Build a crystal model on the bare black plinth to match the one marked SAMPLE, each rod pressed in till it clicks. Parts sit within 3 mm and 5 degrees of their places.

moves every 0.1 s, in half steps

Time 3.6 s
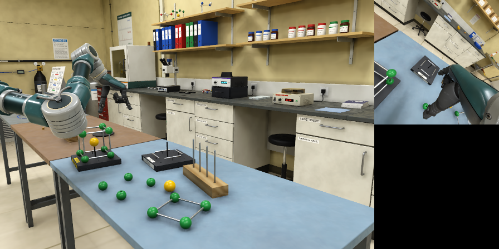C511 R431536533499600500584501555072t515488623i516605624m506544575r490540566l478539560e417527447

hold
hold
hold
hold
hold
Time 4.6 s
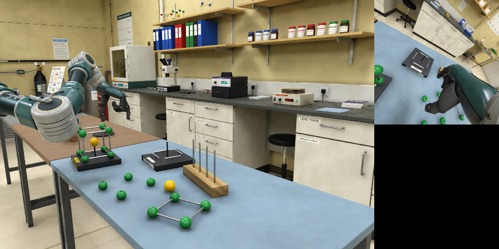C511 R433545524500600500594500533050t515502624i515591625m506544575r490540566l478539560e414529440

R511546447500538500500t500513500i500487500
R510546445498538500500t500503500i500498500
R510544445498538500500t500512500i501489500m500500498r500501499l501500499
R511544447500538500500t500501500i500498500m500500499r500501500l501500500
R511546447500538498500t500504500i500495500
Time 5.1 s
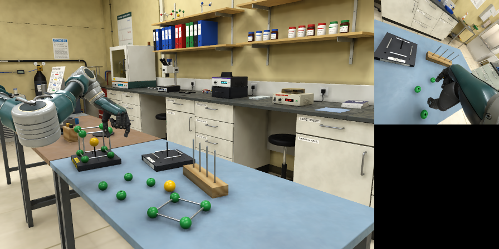C511 R436556511499600500600501502031t515515624i515577625m506544573r490540566l479539559e407529430

R510546445498538498500t500503500i500495500
R510544445498538500500t501518498i502481497m500500498r500500498l500500498
R510544445500538500500t499500500i500499500m500500501r500499500l499500500
R509544447500538500500t499497500i499506500l500500501
R511544447500538498500r500500501l500500501
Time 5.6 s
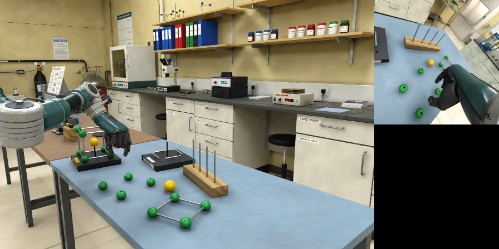C511 R440570494500600500593500463027t515517624i515575625m506544574r490540566l479539560e402528422

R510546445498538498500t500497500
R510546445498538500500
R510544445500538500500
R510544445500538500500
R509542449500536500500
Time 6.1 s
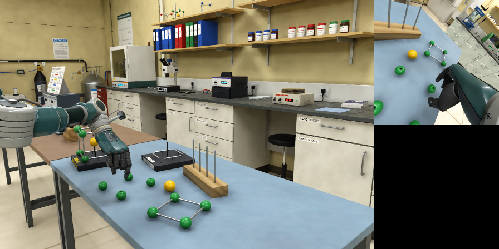C511 R444581480500600500576500435029t515516624i515578625m506544574r490540566l479539560e398527418

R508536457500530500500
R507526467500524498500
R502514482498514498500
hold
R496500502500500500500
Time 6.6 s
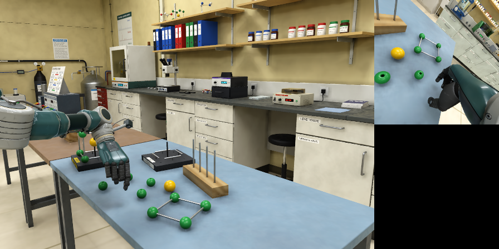C511 R446588473500600499563499422029t515516624i515578625m506544574r490540566l479539560e397527417

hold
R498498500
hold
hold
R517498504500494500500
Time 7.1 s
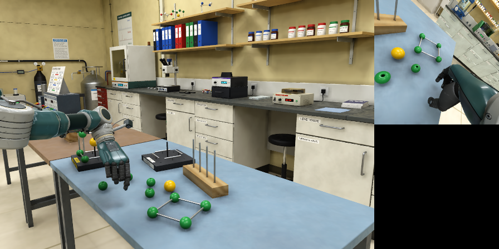C511 R446588473500600500564500423029t515516624i515578625m506544574r490540566l479539560e397527417

R537498506500488500500
R555500508500484500500
R563498509500482500500
R557498508500484500500
R543498506500486500500
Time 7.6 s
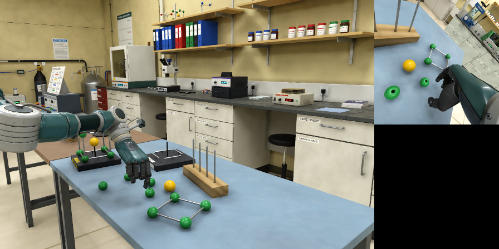C511 R460588475499600500573500432029t515516624i515578625m506544574r490540566l479539560e399530421

R521498504500492498500
hold
hold
hold
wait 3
R496498502
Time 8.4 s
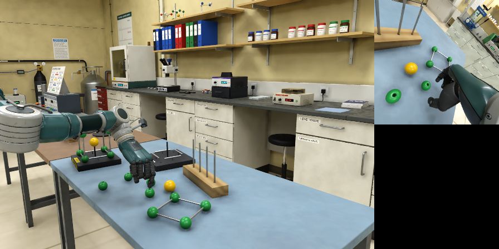C511 R463588475500600500576500435029t515516624i515578625m506544574r490540566l479539560e400530421

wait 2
R496498500
hold
R502498502
R512498503
R521498504
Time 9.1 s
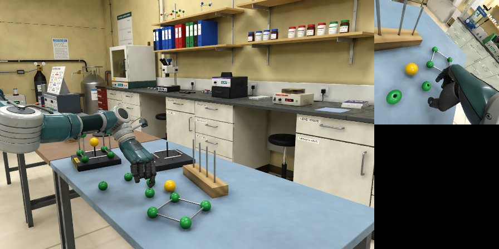C511 R464588476500600500576500435029t515516624i515578625m506544574r490540566l479539560e400531422

R521498506
R515498505
hold
hold
hold
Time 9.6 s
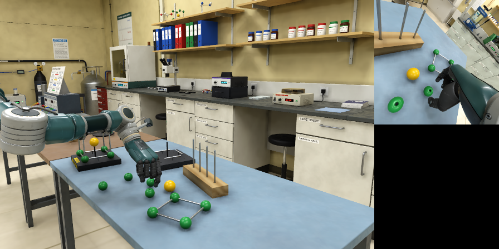C511 R468588476500600500576500435029t515516624i515578625m506544574r490540566l479539560e402532424

R498520502t500502500
R498540502t501511499i501491499m500500499r500500499l500500499
R496542502t500503500i500498500m500499500r500500501l501500500
R496530502t501507499i501494499r500501500
R498516500t500497501i500501501r500500501l500500501
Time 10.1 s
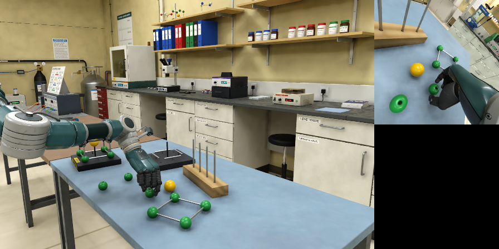C511 R468596477500600500576500435020t515523624i516573625m506543574r490540566l479539560e402535425

hold
Ri499502501m500501500
hold
Rt500504500i500497500
Rt500507500i500494500
hold
Rt500506500i500494500
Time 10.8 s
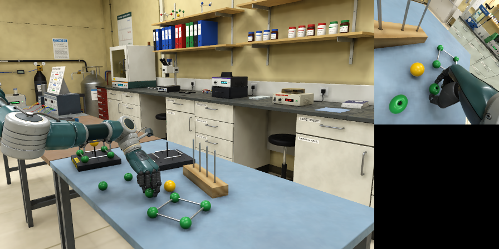C511 R468597477500600500576500435016t515525625i515570626m506544574r490540567l478539560e402535425

Rt500505500i500494500
Rt500503499i500497499
Rt501508498i501492498m500500498r500500498l501500498
Rt501513496i502487496m500500497r500500497l501500497
R496496502t501515496i502486496
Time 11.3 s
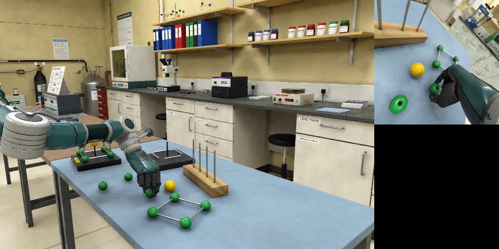C511 R468596477500600500576500435013t515528624i516568625m506544572r490540564l479539558e402535425

R497480508500498500500t501515496i502485496m500500497r500500497l501500497
R500462518m500500497r500500497
R504448542500494500500m500500497l501500498
R507444570500488500500m500500497r500500497l500500498
R509446588500486500500
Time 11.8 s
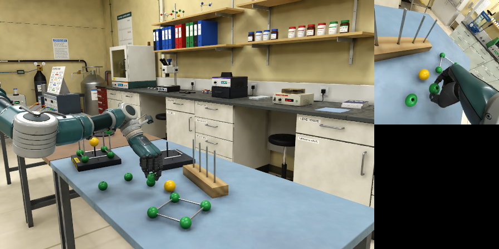C511 R469585488500600500580500440013t515528624i516567625m506544568r491540560l479539555e405536430

R512450595500486500500m500500497r500500497l500500498
R512454599500484500500
R513458601500484500500t502515496m500500497r500501498l500501498e540492572
R513462601500484500500e542472574
R513464601500484500500e538464572
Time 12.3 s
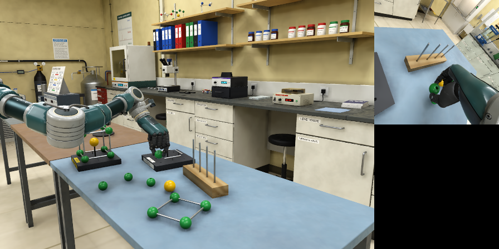C511 R473574515499600500588500452013t515528624i516567625m506544564r491540558l479540552e416536449

R513466603500484500500i501486496m500501498r499501499l500501499e532468577
R513470605502484498500
R513474605502484498500
R511478605500484500500r500501499l500501499
R513484607500482500500
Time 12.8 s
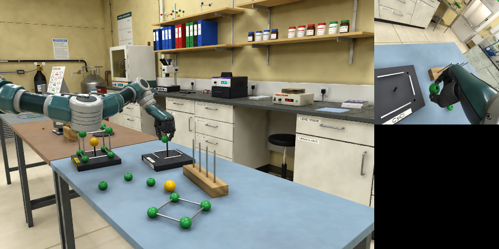C511 R477567541499600500593500464013t515528624i515567625m506545562r490541557l478541551e422530473

R513490607500482498500
R513498605500484498500r500502499
R511506605502484498500
R511522603502484498500
R510538593502484500500
